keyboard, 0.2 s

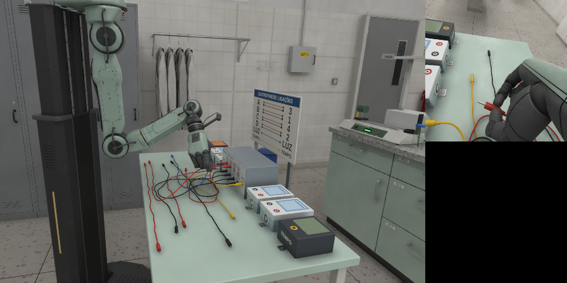R 4 398 1074, 35 94 5, -14 11 -98, 0, tips 22 43 128, 25 66 131, 8 54 76, -13 51 68. Base. Camera 528, 1 25 97, 100 -3 0

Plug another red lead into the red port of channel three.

> d14 f9 w43 i1 q9 j1
